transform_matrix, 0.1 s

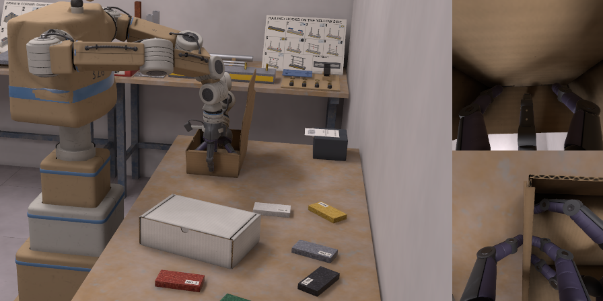R 457 -67 30, 0 2 -100, 2 100 2, 4, tips 0 -12 143, 0 8 143. L 458 -51 17, -1 -71 -71, 100 -2 0, 85, tips 0 50 146, 0 -51 146. Base. Camera 715 -2002 786, -10 94 -34, 99 12 3
right matrix: -1.000 0.021 0.002 0.457 0.021 1.000 0.015 -0.067 -0.001 0.015 -1.000 0.030; gripper: 0.004; thumb: 0.000 -0.012 0.143; index: 0.000 0.008 0.143
left matrix: 0.012 1.000 -0.015 0.458 0.707 -0.018 -0.707 -0.051 -0.707 -0.002 -0.707 0.017; gripper: 0.085; thumb: 0.000 0.050 0.146; index: 0.000 -0.051 0.146
base: 0.000 0.000 0.000

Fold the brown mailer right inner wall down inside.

right matrix: -1.000 0.021 0.001 0.458 0.021 1.000 0.017 -0.066 0.000 0.017 -1.000 0.032; gripper: 0.010; thumb: 0.000 -0.016 0.143; index: 0.000 0.012 0.143
left matrix: 0.015 1.000 -0.014 0.458 0.716 -0.020 -0.698 -0.050 -0.698 0.001 -0.716 0.007; thumb: 0.000 0.052 0.146; index: 0.000 -0.050 0.147
